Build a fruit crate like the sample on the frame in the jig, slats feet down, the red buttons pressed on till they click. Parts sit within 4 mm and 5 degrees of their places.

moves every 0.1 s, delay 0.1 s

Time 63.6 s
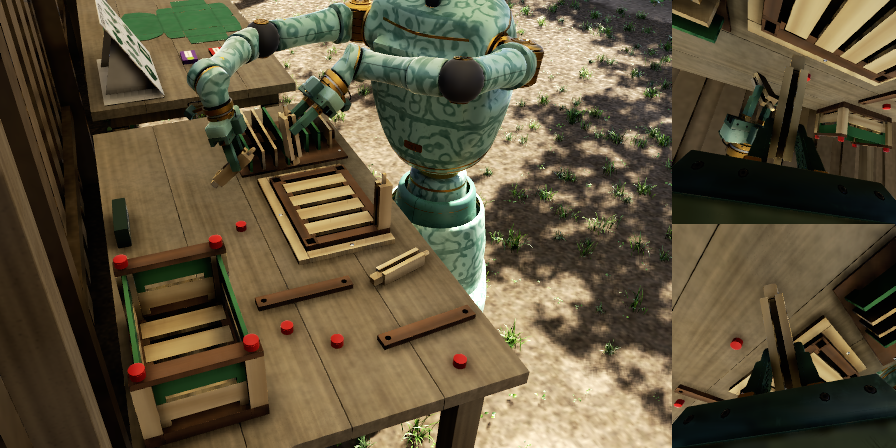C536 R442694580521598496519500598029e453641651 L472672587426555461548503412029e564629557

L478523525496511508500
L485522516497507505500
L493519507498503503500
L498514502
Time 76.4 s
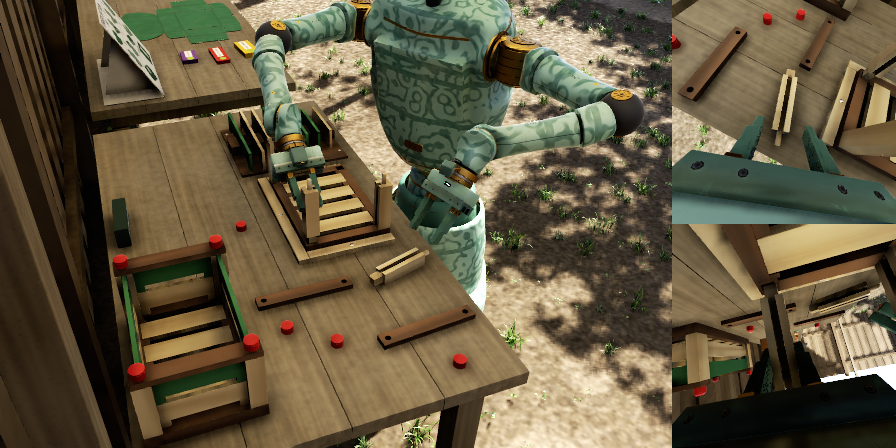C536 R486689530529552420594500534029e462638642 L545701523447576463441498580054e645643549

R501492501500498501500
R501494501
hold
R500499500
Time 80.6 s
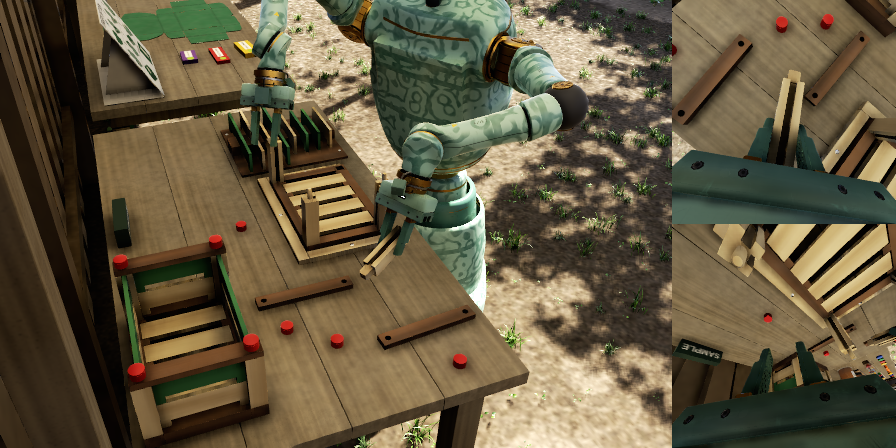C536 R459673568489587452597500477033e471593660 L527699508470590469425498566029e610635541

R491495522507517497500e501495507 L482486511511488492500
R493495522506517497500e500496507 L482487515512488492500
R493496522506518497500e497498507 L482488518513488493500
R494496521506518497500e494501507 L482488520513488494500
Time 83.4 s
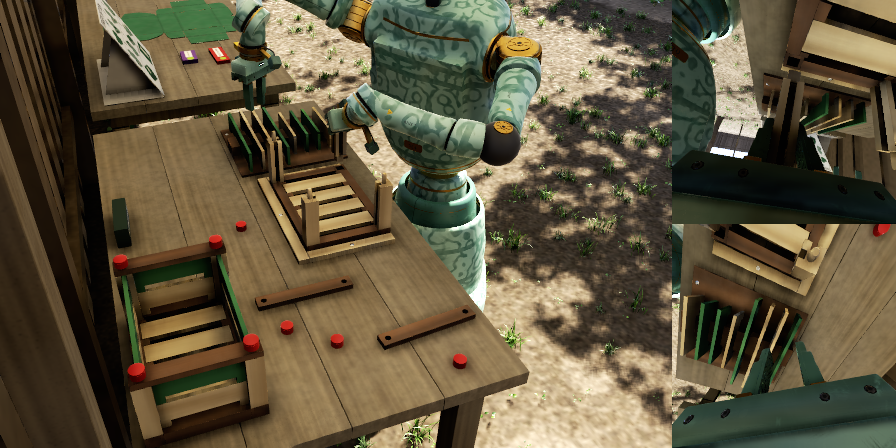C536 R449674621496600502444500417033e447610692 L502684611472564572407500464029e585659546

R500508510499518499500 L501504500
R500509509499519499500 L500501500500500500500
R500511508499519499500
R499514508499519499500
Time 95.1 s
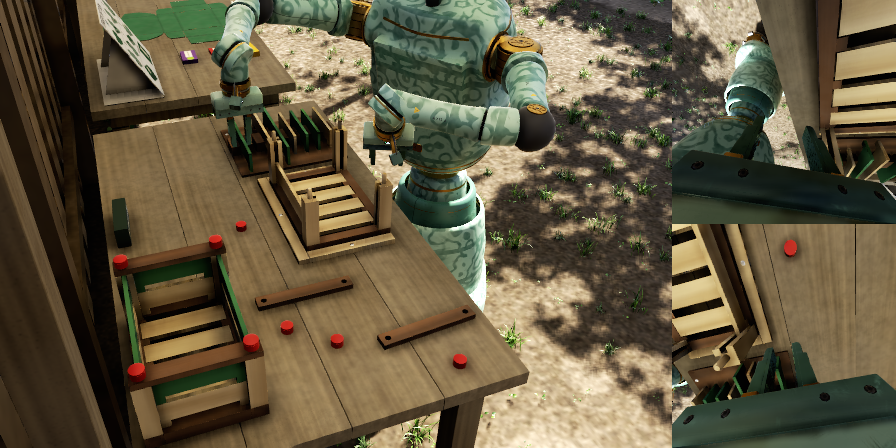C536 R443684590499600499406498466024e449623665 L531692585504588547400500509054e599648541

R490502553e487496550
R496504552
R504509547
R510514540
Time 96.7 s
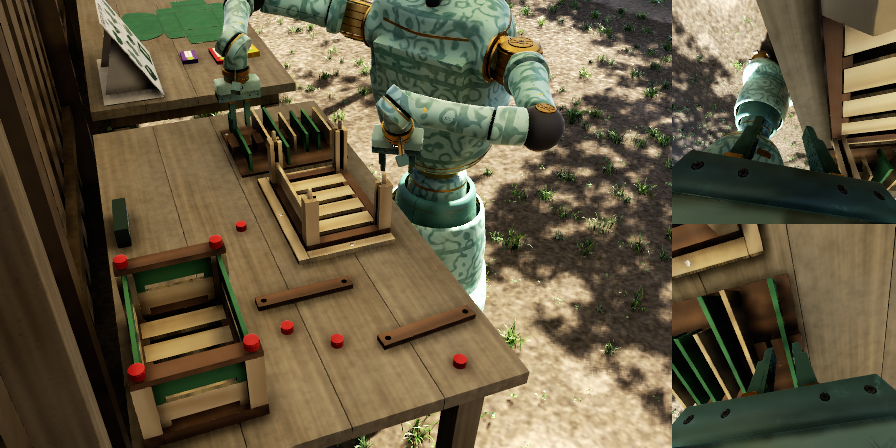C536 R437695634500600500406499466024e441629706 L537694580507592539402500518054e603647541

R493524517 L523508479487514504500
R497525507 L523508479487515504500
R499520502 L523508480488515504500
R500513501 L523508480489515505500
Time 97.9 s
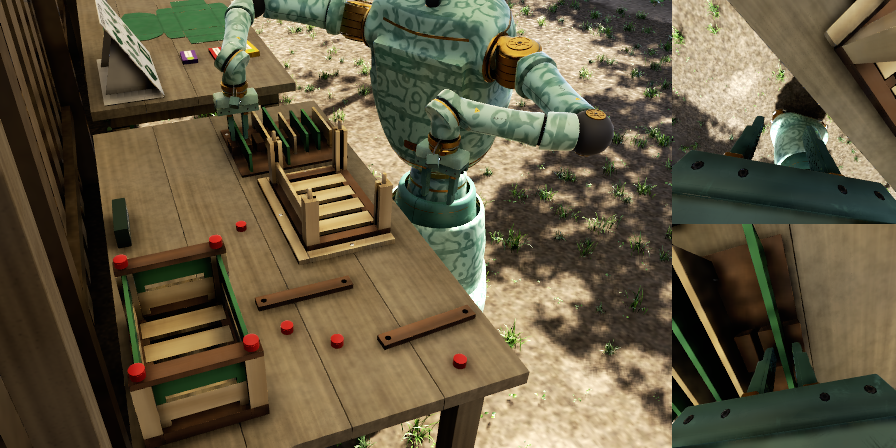C536 R434708642499600500406499466024e441636712 L559703561499600501420499559054e630651543

hold
hold
R500498501
R500489501e501492500
R500478500500499500500
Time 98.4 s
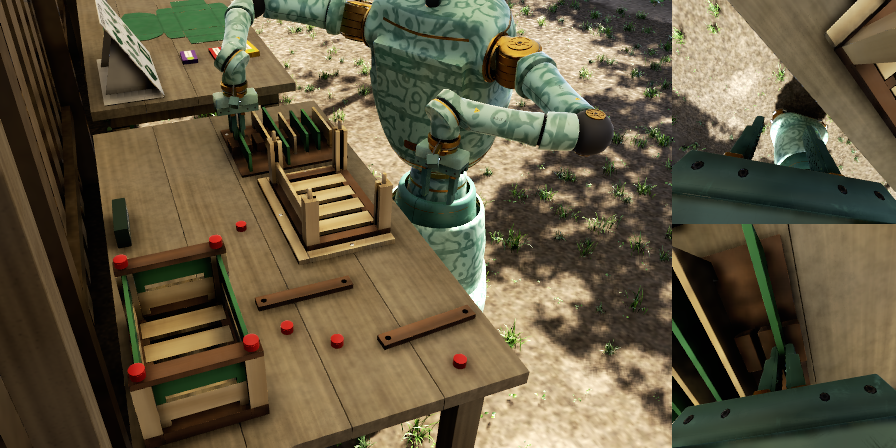C536 R434708642499600500406499466007e441636712 L559702561500600501419499559054e630651543

R500467494500498501500
R498461486500496501500
R495461473499492502500
R492463462499489504500
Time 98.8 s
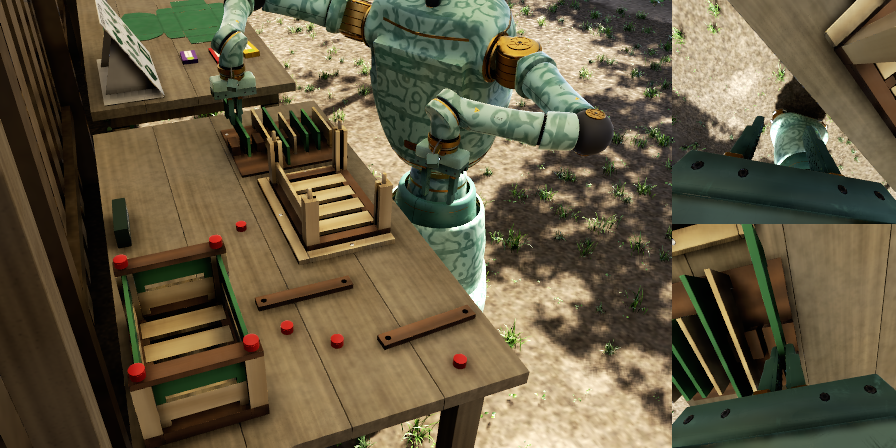C536 R433693638498600500408498462007e442630711 L559702561500600501419499559054e630651543

R492467456498487505500
R493470454497487504500
R496471454497488504500
R500471453496487504500
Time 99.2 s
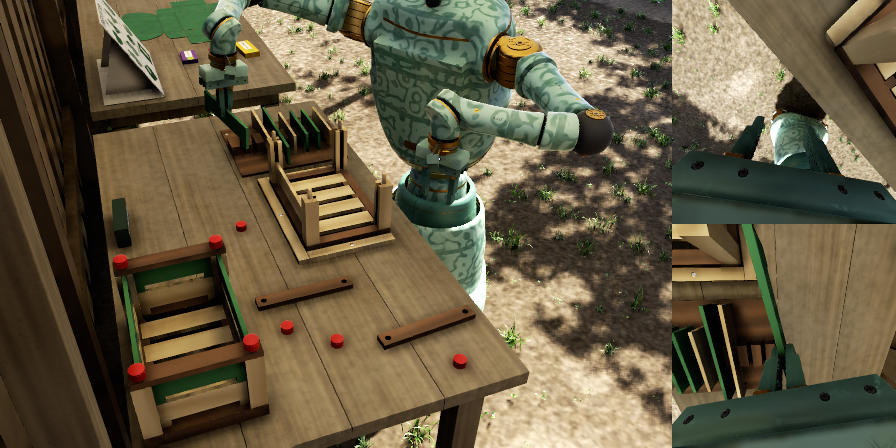C536 R429679619492600496417491445007e442622695 L559702561500600501419499559054e629651543

R507470454496487504500
R514471459496488504500
R526473468496488504500
R534477480497489503500e510485488
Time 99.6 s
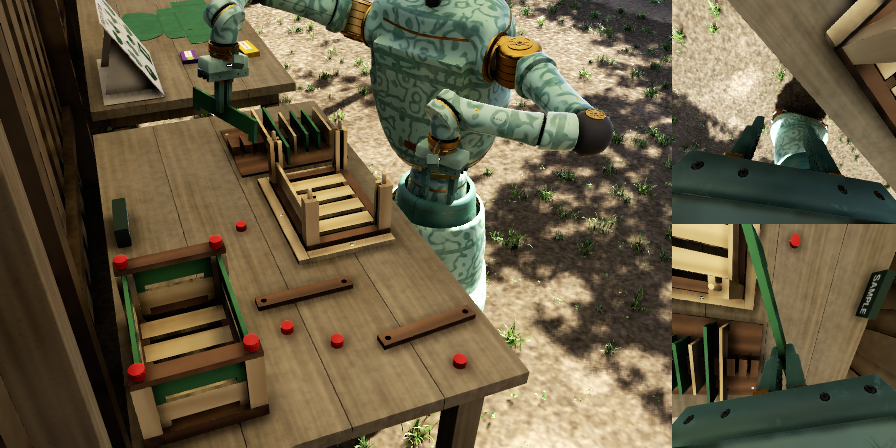C536 R433667600488599489429484431007e447615679 L559702561500600501419499559054e629651543

R532483492498493502500e507487497
R525491500499497501500e503493501
R513497503e501496503
R504500502e500499502
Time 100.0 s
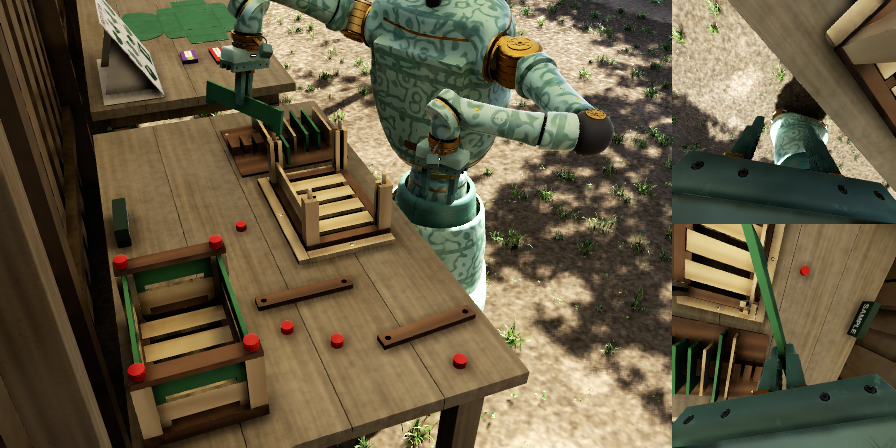C536 R446661596486598486436480426007e450610676 L559702561500600501419499559054e630651543

hold
hold
hold
B501504497
B502512492
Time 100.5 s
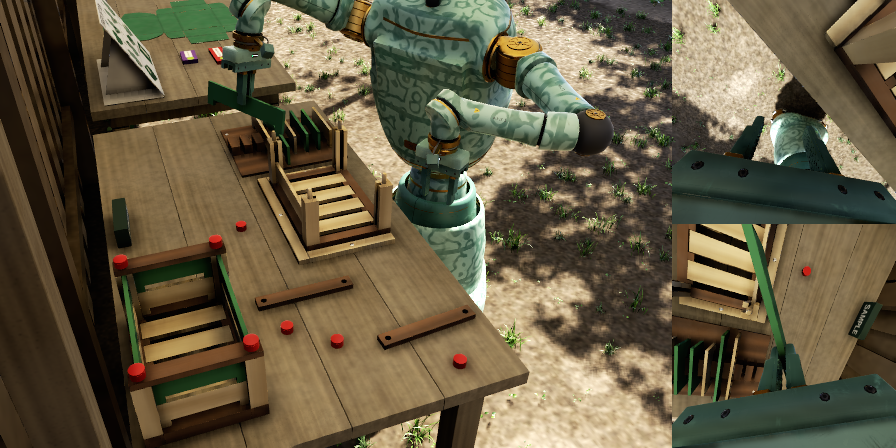C536 R446661596486598486436480426007e450610676 L559702561500600501419499559054e630651543

B504521487
B505529482
B507536477
B508543473
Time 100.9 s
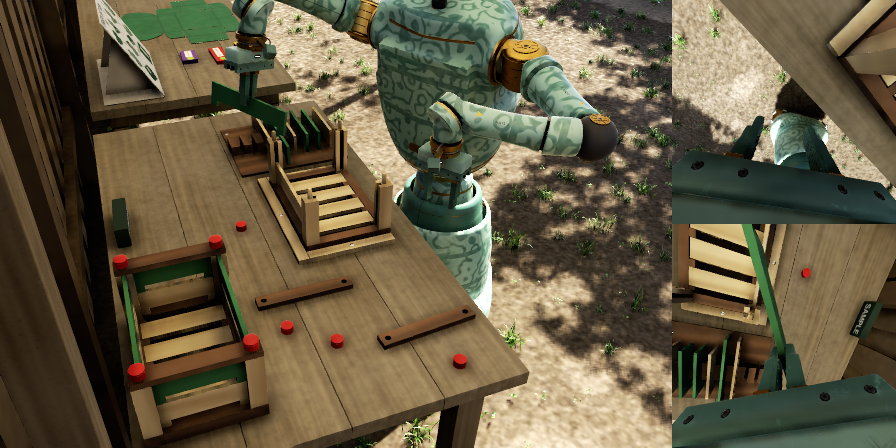C536 R448661595486598486433480428007e455610675 L560702555500600501422499562054e630651535

B510549469
B511555465
B512560462
B513564459
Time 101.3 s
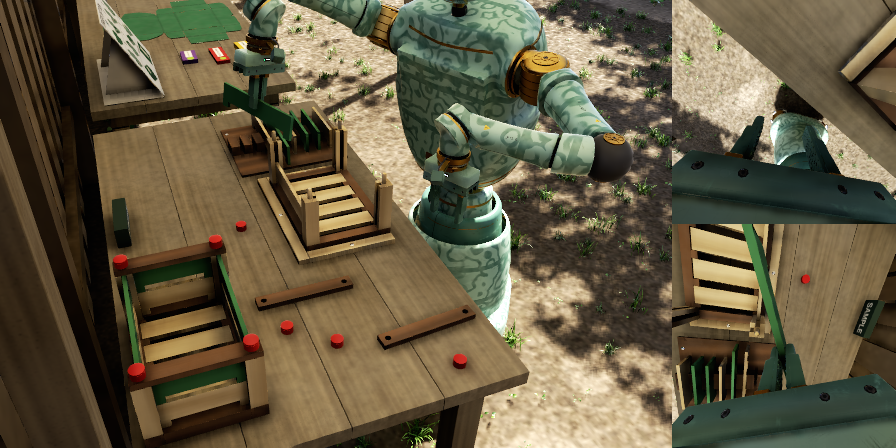C536 R454661591484598488427480435007e468610669 L562702541500600501428499569054e629651514

B514566458
R500499500 B515568457
L500500500 B515569457
B514568457
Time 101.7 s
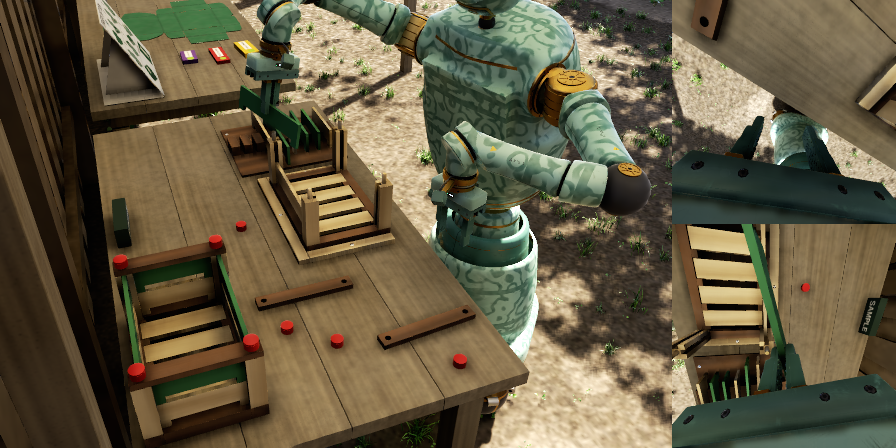C536 R461661584483598490419480444007e486610660 L562702521500600501437499578054e626651486

B513566458
B513564459
B513561461
B512556464
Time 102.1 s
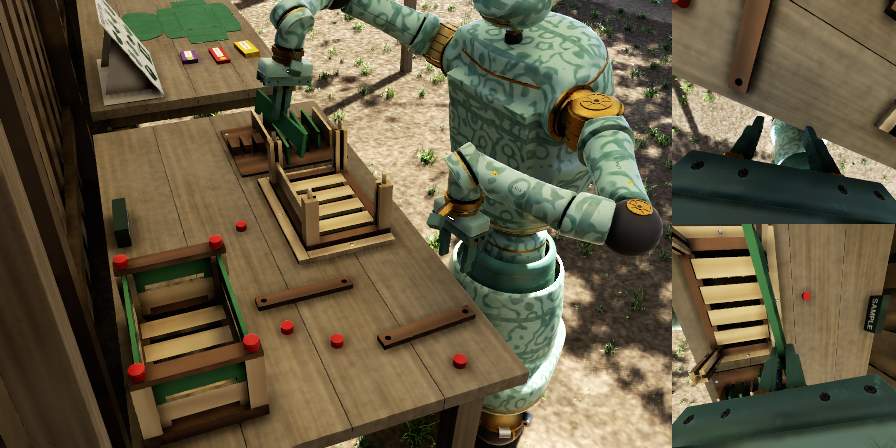C536 R468661576482598492413480455007e502610649 L560702501500600501448499585054e619651458

B510551468
B509544472
B507538476
B505530481
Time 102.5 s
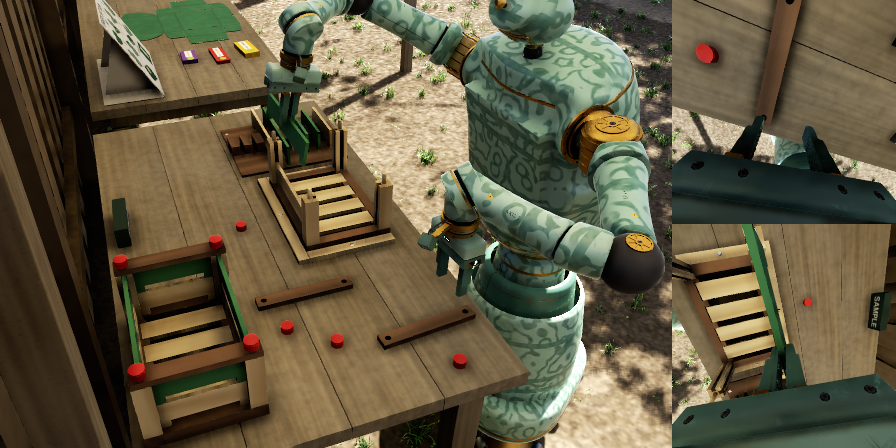C536 R472661570481598494409480463007e513610638 L556703486500600501455499590054e610651437

B504522486
B503514492
hold
hold
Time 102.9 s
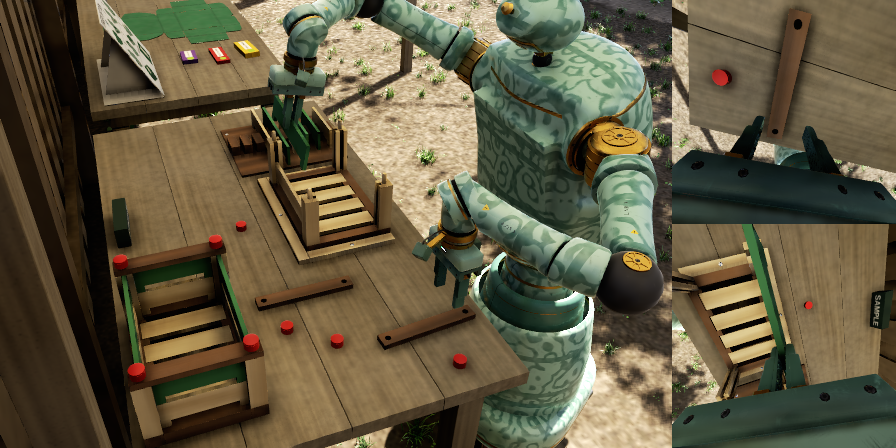C536 R474661566481598495407480468007e518610633 L554703478500600501460499592054e606651427

hold
hold
hold
hold
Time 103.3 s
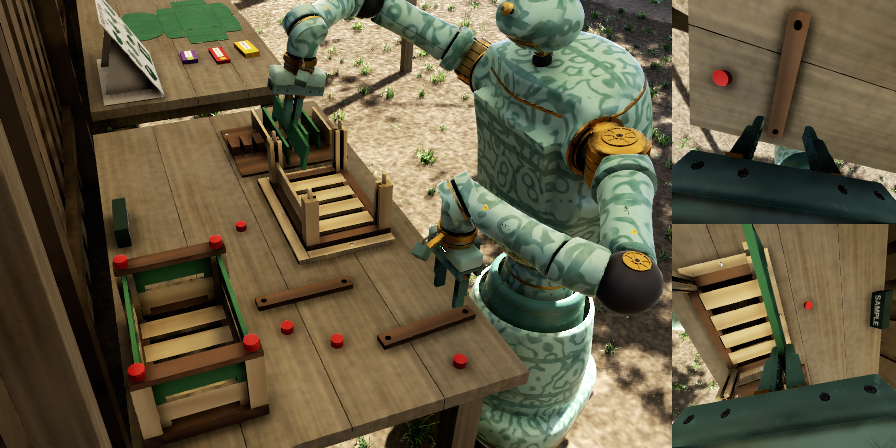C536 R474661566481598495407480468007e518610633 L554702478500600501460499592054e606651427

hold
R502505497
R503512494500499500500
R503514496
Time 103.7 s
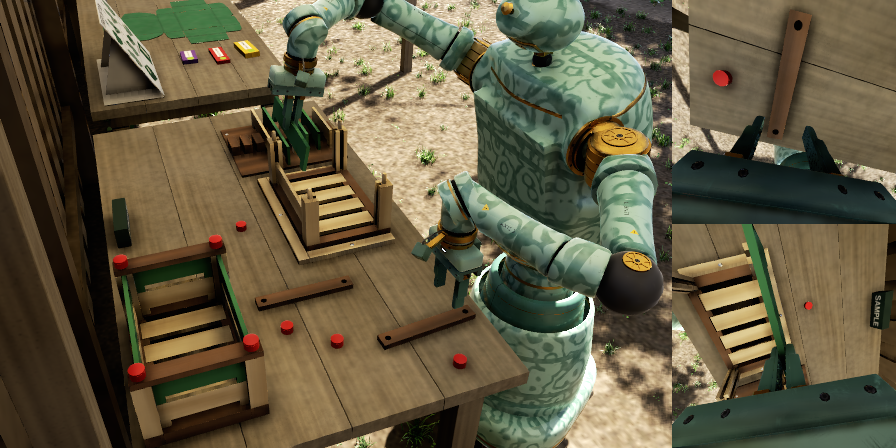C536 R474662566481598495407480468007e518610633 L554702478500600501460499592054e606651427

R502513498
R501509500
R501506500
R501503500
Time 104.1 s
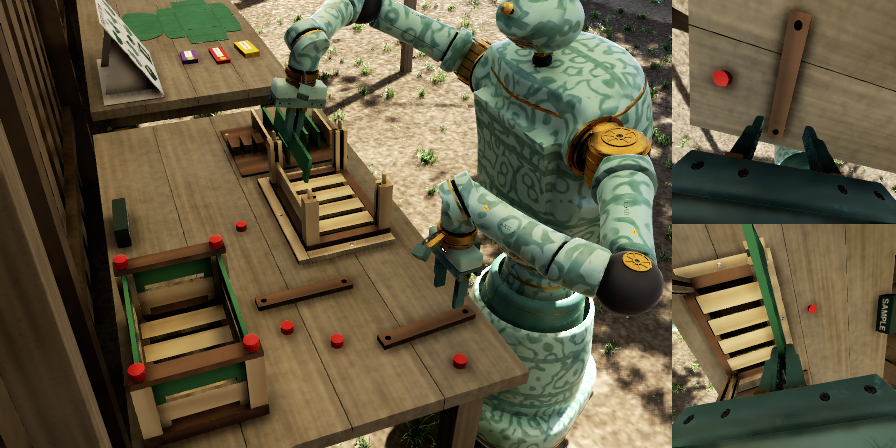C536 R475667564481598495408480467007e517613633 L554702478500600501460499592054e606651427

hold
R500499501
hold
hold
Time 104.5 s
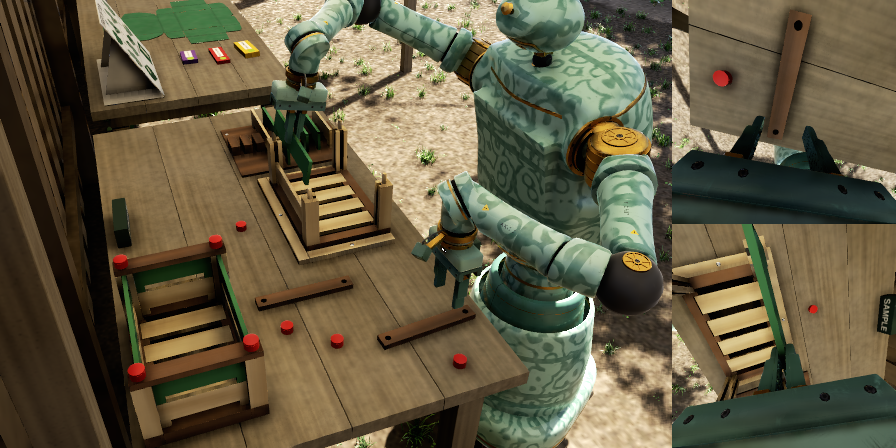C536 R475668564481598495408480467007e516614633 L554702478500600501460499592054e606651427

R501504500499499500500
R501510500497499499500
R501513500
R501512499
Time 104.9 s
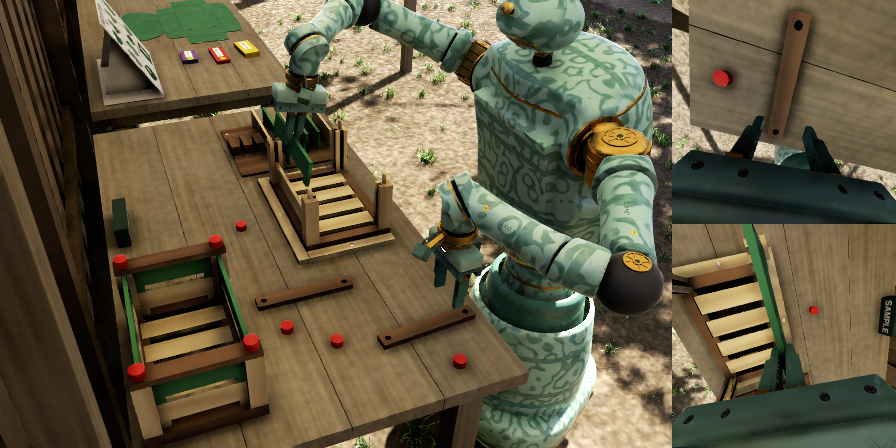C536 R475671564482598493408480467007e516615634 L554702478500600501460499592054e606651427

R501508499
R501505500
R500503503
R499502504
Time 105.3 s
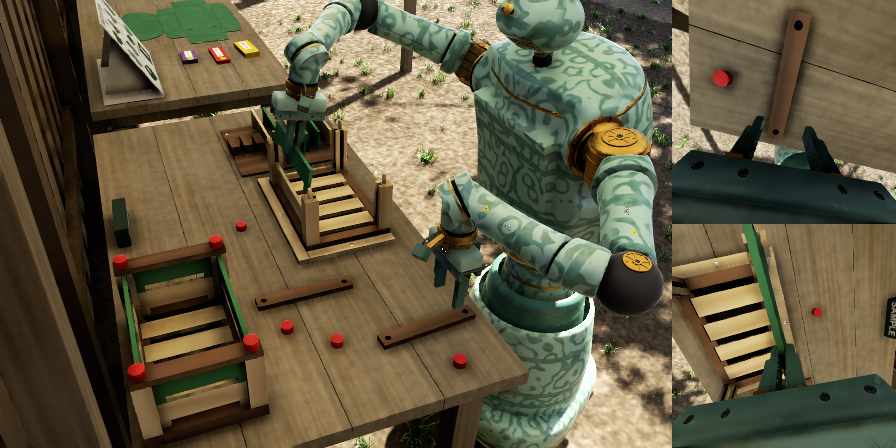C536 R475675564482598492408480467007e515618634 L554703478500600501460499592054e606651427

R500502503501500501500
R501502501502500501500
R504501500
R505501500501500499500
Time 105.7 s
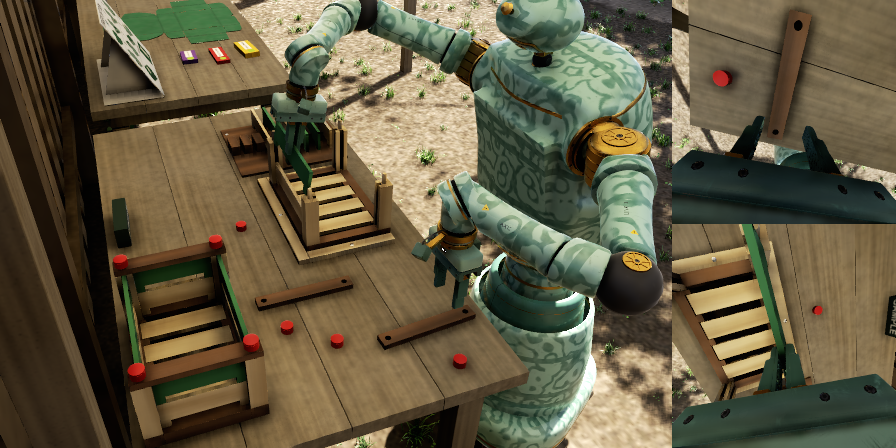C536 R475676565481598493408480467007e515618635 L554702478500600501460499592054e606651427

R502502499503500496500
R498503498504500491500
R495504497504500488500
R495505498504500489500
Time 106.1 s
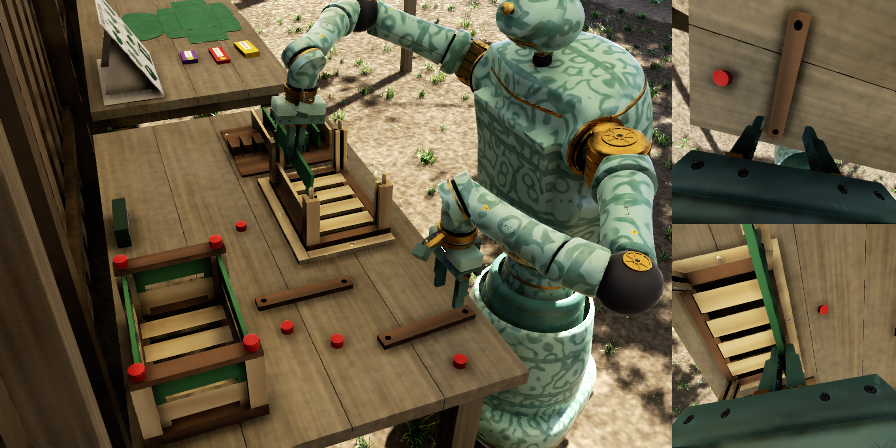C536 R476677565488599497407488466007e514618631 L554702478500600501460499592054e606651427

R497503499503500494500
R500500500501500498500
hold
hold
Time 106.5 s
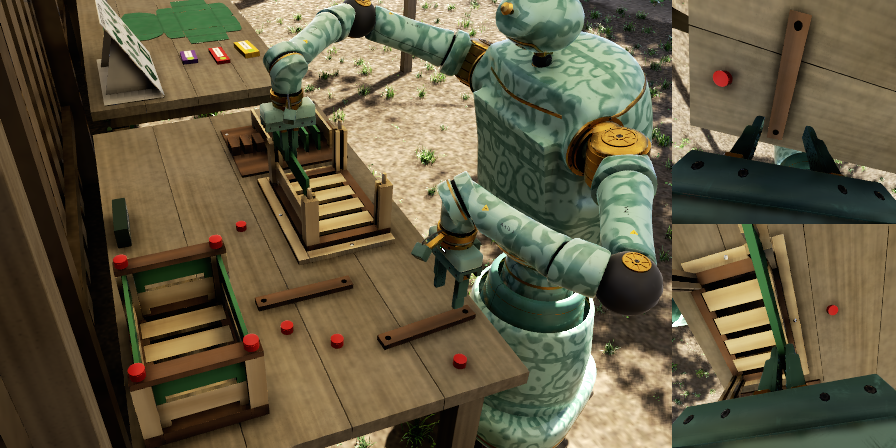C536 R474679564499600501406499466007e513619625 L554703478500600501460499592054e606651427

R500507500
R500516500
R500521500
R501520500
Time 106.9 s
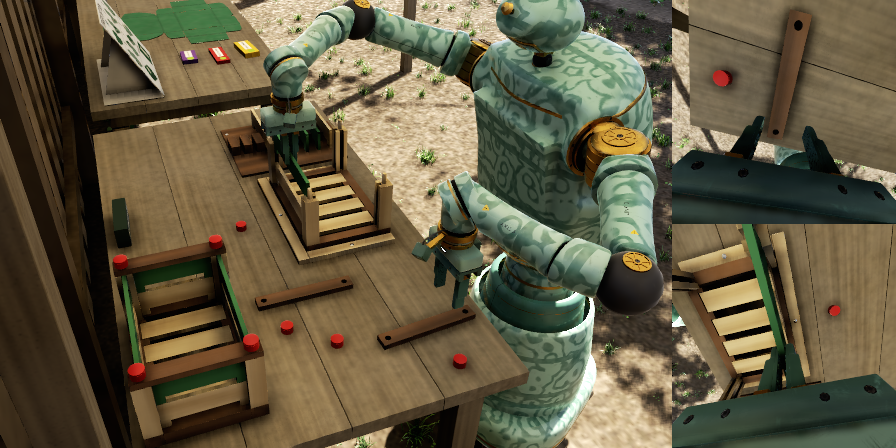C536 R474682564499600501406499466007e513620625 L554702478500600501460499592054e606651427

R501516500
R500510501500500500517
R500505501
hold
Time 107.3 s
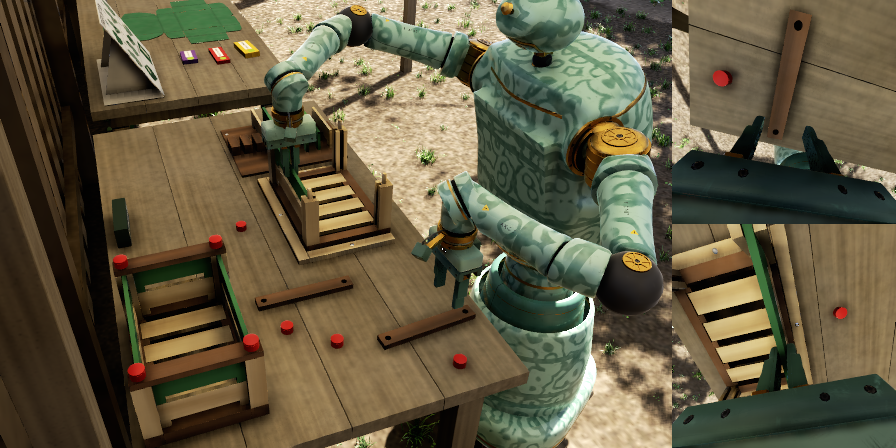C536 R474689564499600501406499466023e511624625 L554702478500600501460499592054e606651427

R501499500
R501497500
R501490500
R501480501
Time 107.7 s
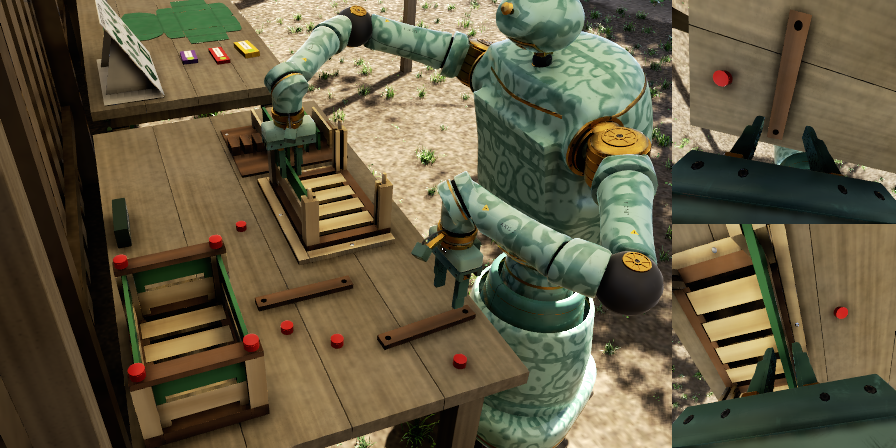C536 R474689564499600501406499466024e511624625 L554702478500600501460499592054e606651427

R500468504
R498461510
R495466524
R492474538
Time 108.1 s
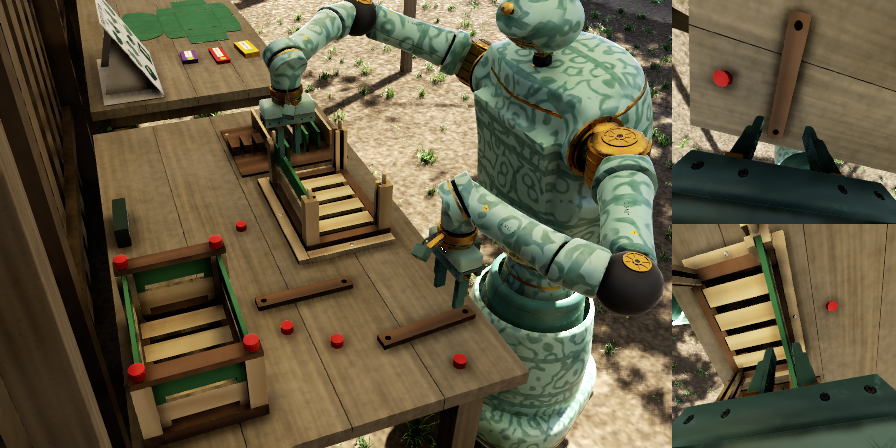C536 R473675567499600501406499466024e513618626 L554703478500600501460499592054e606651427

R489484547
R488492550
R488498551
R488501550
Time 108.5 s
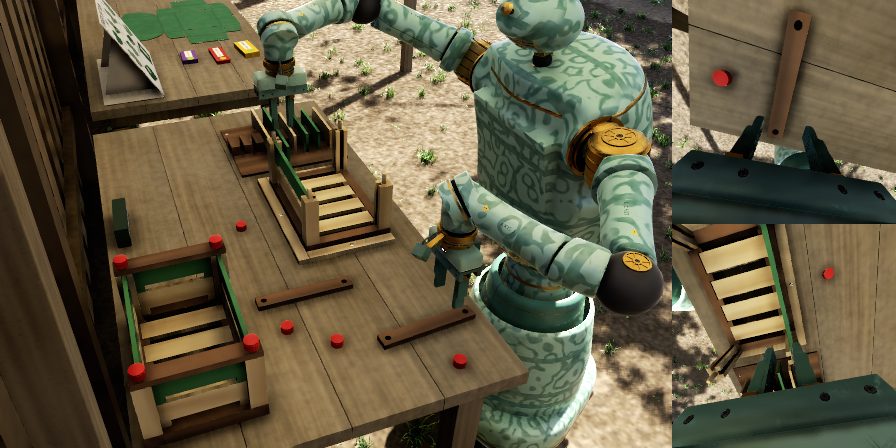C536 R468669588499600501406499466024e517615639 L554703478500600501460499592054e606651427

R487504551
R488507550
R488510550e510505522
R488514549
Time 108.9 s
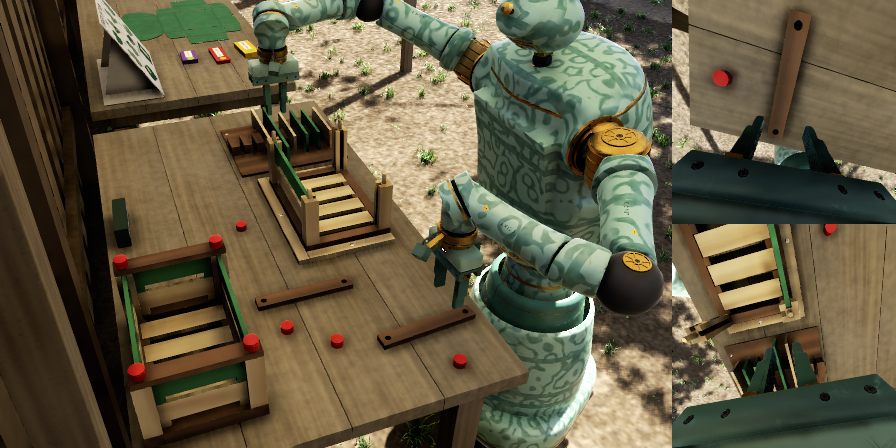C536 R463672610500600501406500466024e521618651 L554702478500600501460499592054e606651427

R488518547
R489524544
R492530534
R495533523
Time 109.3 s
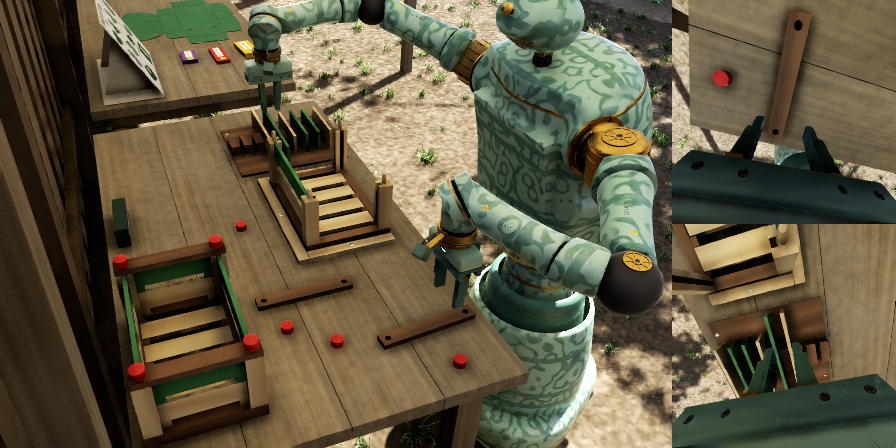C536 R458681629500600501406500466024e524622658 L554702478500600501460499592054e606651427

R498529511
R499521504
R500513500
R500507499
